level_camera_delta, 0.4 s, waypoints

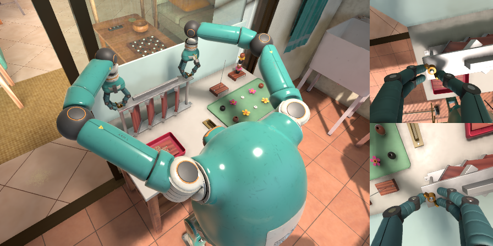R 53 686 906, 0 100 -1, -91 0 -41, 21, tips 0 -19 146, 12 19 147, -12 18 146. L -260 687 668, 0 100 -1, 92 0 40, 21, tips 0 19 145, 12 -18 146, -12 -19 147. Base. Camera 1746, 4 77 64, 100 -5 0

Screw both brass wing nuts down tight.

R501488499500485500525t500485500i500514500m500516501 L501487500500485500526t500516500i500484500m500484500 B500500500
